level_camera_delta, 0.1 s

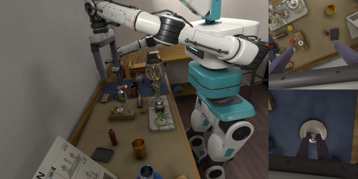R -206 564 1197, 0 100 0, 30 0 95, 20. L -148 241 665, 0 100 -1, -32 -1 -95, 128. Base. Camera 1430, -8 47 88, 99 16 0

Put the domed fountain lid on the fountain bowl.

R500490500500502500480 L500500500 B500500500
